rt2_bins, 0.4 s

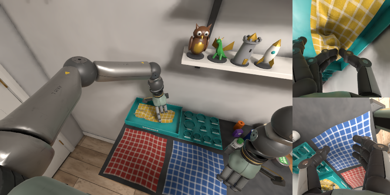R 373 -226 118, -3 0 -100, -93 37 3, 54, tips 0 -37 145, 23 35 147, 0 35 147, -23 35 147. L 664 95 54, 21 -17 -96, 92 37 13, 0, tips 0 2 141, 23 -83 141, 0 -15 140, -23 -17 146. Base. Camera 134 25 651, 69 22 -69, 31 -95 0

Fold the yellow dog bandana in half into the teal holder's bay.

0 128 128 128 128 128 128 144 128 128 128 128 128 128 128 128 128 128 128 128 129 133 126 125 138 142 255 128 128 128 128 126 127 128 128 128 128 128 128 128 128 128
